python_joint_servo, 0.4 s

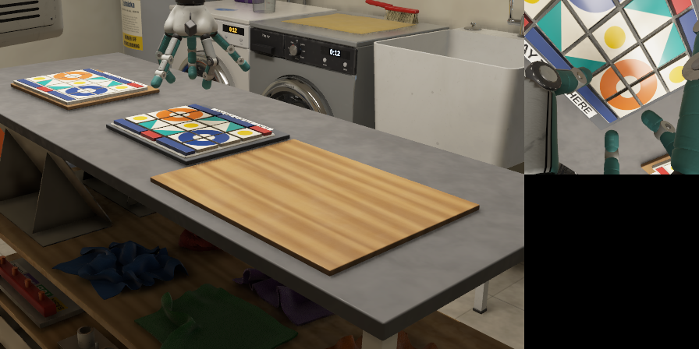R joints -8 56 82 0 42 -65, 674 91 105, 1 1 -100, 29 96 1, 75, tips 0 -46 147, 112 -36 131, 27 36 147, -26 37 147, -111 -36 130. Torso joints 868. Base. Camera -452 -782 436, 79 49 -36, 53 -85 1
arm.servo_j([-0.143, 0.975, 1.429, 0.007, 0.725, -1.142])
arm.gripper.move(0.075)
arm.move_thumb(0.000, -0.046, 0.147)
arm.move_index(0.112, -0.036, 0.131)
arm.move_middle(0.027, 0.036, 0.147)
arm.move_ring(-0.026, 0.037, 0.147)
arm.move_little(-0.111, -0.036, 0.130)
torso.move(0.868)
base.move(0.000, 0.000, 0.000)

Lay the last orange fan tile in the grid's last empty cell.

arm.servo_j([-0.144, 0.748, 1.648, 0.007, 0.738, -1.141])
arm.gripper.move(0.108)
arm.move_thumb(0.000, -0.063, 0.147)
arm.move_index(0.112, -0.037, 0.130)
arm.move_middle(0.036, 0.050, 0.147)
arm.move_ring(-0.037, 0.051, 0.147)
arm.move_little(-0.112, -0.037, 0.130)
